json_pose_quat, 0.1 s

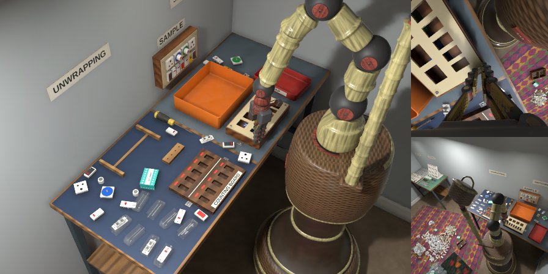R 336 -38 65, 0 0 -100, -65 76 0, 7. Base. Camera 248 1228 1474, 16 -64 -75, -97 -24 0
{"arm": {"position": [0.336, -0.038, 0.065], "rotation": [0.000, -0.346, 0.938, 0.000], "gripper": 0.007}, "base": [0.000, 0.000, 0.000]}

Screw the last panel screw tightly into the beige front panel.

{"arm": {"position": [0.337, -0.041, 0.065], "rotation": [0.000, -0.083, 0.997, 0.000], "gripper": 0.000}}
